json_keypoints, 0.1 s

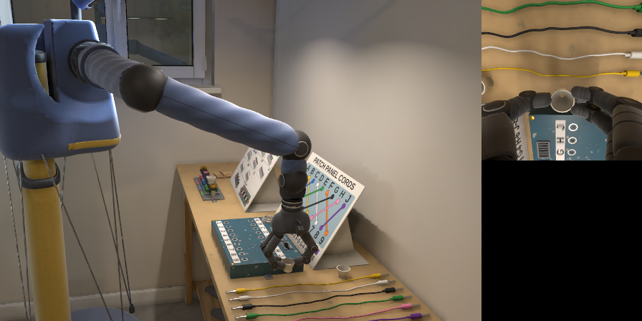R 462 -920 913, 0 0 -100, -96 29 0, 30, tips 0 -28 158, 15 24 160, -15 25 160. Base. Camera -225 -1920 1566, 45 85 -27, 89 -46 2
{"arm": {"points": [462.9, -920.6, 1033.0, 486.3, -927.8, 912.9, 438.5, -913.1, 913.1], "thumb": [0.0, -27.7, 158.4], "index": [15.2, 23.9, 160.1], "middle": [-15.2, 25.4, 159.8]}, "base": [0.0, 0.0, 0.000]}

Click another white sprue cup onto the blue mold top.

{"arm": {"points": [462.9, -900.8, 1063.2, 478.7, -905.7, 943.1, 445.2, -895.5, 943.4], "thumb": [0.0, -18.8, 154.4], "index": [15.2, 15.9, 157.1], "middle": [-15.2, 17.4, 156.8]}}
